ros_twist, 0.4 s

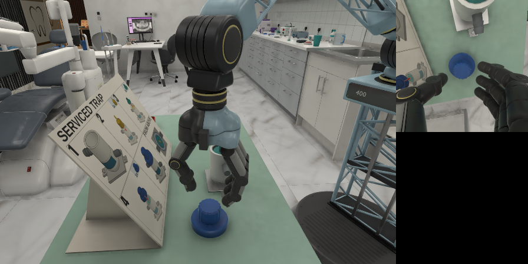R 850 81 927, -1 1 -100, -80 61 1, 57, tips 0 -41 176, 30 39 178, 0 39 178, -30 39 178. Camera 1037 428 1245, -38 -81 -45, -90 43 -1

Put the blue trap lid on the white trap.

twist: {linear: {x: 0.002, y: 0.002, z: -0.007}, angular: {x: -0.01, y: 0.00, z: 0.00}}
gripper: {position: 0.057}
thumb: {thumb_x: 0.000, thumb_y: 0.000, thumb_z: 0.000}
index: {index_x: 0.000, index_y: 0.000, index_z: 0.000}
middle: {middle_x: 0.000, middle_y: 0.000, middle_z: 0.000}
ring: {ring_x: 0.000, ring_y: 0.000, ring_z: 0.000}
